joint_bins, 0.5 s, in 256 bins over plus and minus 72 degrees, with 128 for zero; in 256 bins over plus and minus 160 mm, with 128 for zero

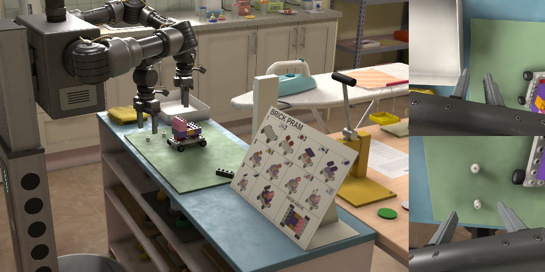R joints 94 -15 -115 97 -64 1 7, 384 72 66, 0 0 -100, 26 -97 0, 76. L joints 101 11 -124 79 -61 17 -35, 592 146 112, 0 0 -100, -25 -97 0, 27. Torso joints 715. Base. Camera -426 -1751 842, 47 80 -38, 86 -51 0

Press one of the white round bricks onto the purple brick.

127 127 127 126 128 128 127 175 128 128 128 128 128 128 128 63 128 128 128 128
